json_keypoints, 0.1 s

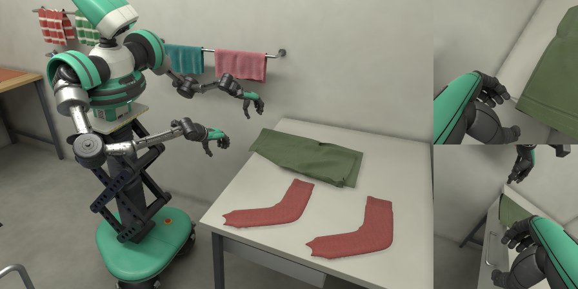R 470 35 292, 7 25 -97, 23 94 26, 45, tips 15 17 124, 21 77 125, 4 77 125, -13 77 122, -28 79 109. L 513 353 322, 12 12 -99, -63 -75 -17, 45, tips 15 -16 125, 21 -77 125, 4 -77 125, -12 -78 122, -27 -80 109. Base. Camera 1024 -970 976, -41 76 -50, 89 46 -4
{"right": {"points": [461.9, 5.4, 408.0, 462.4, 4.7, 283.7, 477.6, 65.3, 300.3], "thumb": [14.8, 17.2, 124.0], "index": [21.1, 76.8, 125.2], "middle": [4.0, 76.9, 125.5], "ring": [-12.9, 77.4, 121.9], "little": [-27.5, 79.3, 109.0]}, "left": {"points": [497.7, 339.4, 440.4, 491.8, 328.8, 316.6, 533.2, 378.0, 327.6], "thumb": [14.7, -16.5, 124.5], "index": [20.7, -76.8, 125.3], "middle": [4.2, -76.7, 125.0], "ring": [-12.2, -77.7, 121.8], "little": [-27.0, -79.8, 109.1]}, "base": [0.0, 0.0, 0.000]}

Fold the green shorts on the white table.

{"right": {"points": [461.9, 5.6, 407.9, 462.4, 4.7, 283.6, 477.7, 65.6, 300.2], "thumb": [14.9, 16.9, 124.0], "index": [21.1, 76.9, 125.2], "ring": [-12.8, 77.6, 122.0], "little": [-27.5, 79.5, 109.0]}, "left": {"points": [480.7, 332.6, 430.7, 482.9, 328.3, 306.4, 527.8, 372.6, 322.7], "thumb": [14.8, -16.0, 124.5], "index": [20.7, -77.4, 125.3], "middle": [4.4, -76.8, 125.1], "ring": [-12.2, -78.1, 121.7], "little": [-27.0, -80.1, 109.2]}, "base": [-0.1, 0.0, 0.000]}
